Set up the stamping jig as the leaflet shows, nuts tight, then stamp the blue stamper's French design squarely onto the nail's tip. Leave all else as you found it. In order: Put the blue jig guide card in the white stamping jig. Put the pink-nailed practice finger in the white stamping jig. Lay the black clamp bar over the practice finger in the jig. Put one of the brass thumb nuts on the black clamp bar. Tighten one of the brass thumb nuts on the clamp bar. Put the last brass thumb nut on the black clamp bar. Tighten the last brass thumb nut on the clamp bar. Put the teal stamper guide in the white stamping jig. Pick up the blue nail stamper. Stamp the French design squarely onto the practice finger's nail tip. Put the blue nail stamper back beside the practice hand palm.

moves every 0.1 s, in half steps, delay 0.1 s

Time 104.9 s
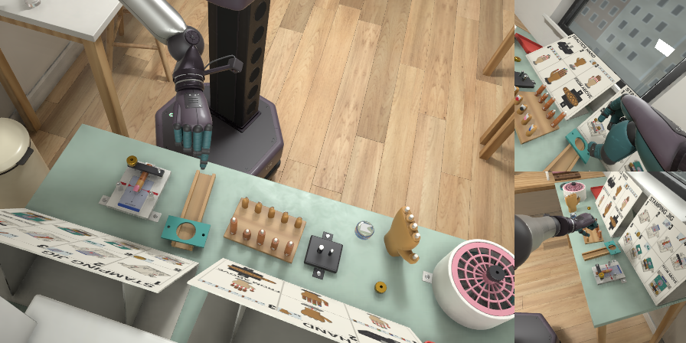C557 R487691381503587450520451415024t515520624i515574625m506544575r490540566l479539559e410613470

B522557542
B523560545
B523561546
B522560544
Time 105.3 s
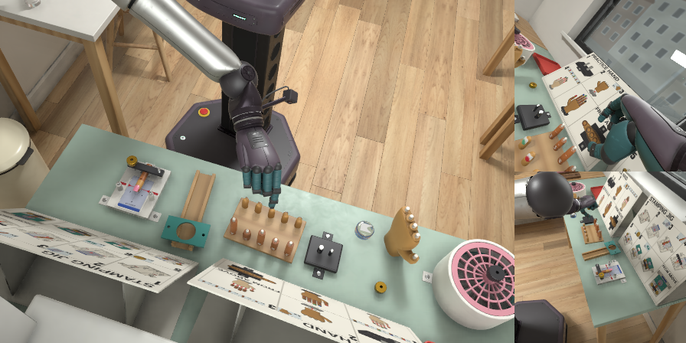C557 R523691360509587451531451419024t515520624i515574625m506544575r490540566l479539559e434613439

B522558542
B521553539
B518547535
B515539530
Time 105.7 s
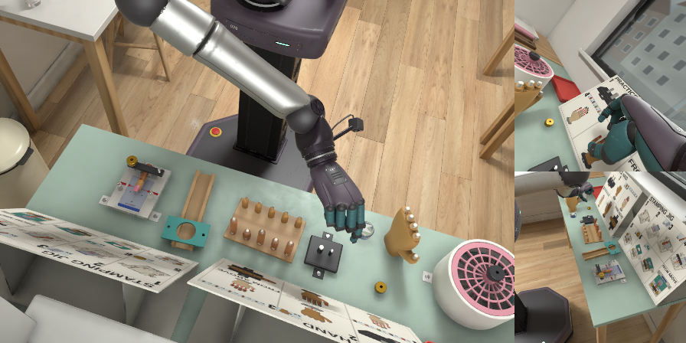C557 R560692343515587453541451423024t515520624i515574625m506544575r490540566l479539559e462613410

B512531523
B509521516
B505511509
hold
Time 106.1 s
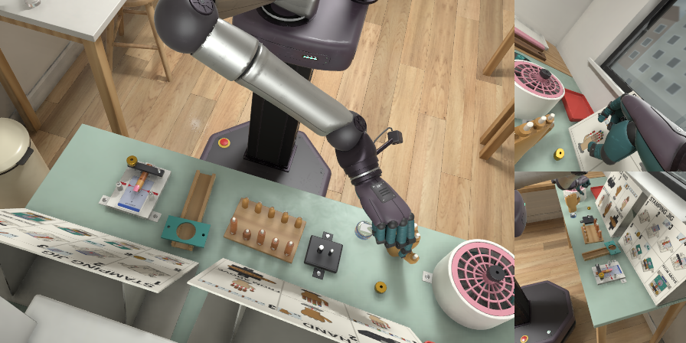C557 R579691337518587454546451426024t515520624i515574625m506544575r490540566l479539559e479613396

hold
hold
hold
hold
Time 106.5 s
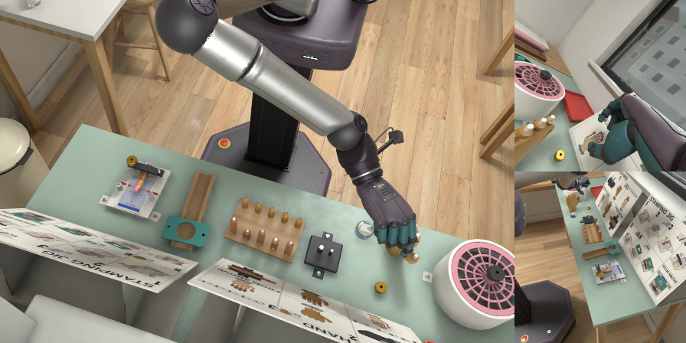C557 R579691338518587453546451426024t515520624i515574625m506544575r490540566l479539559e480613395

hold
hold
R501498497504502502500
R503498491509504503500
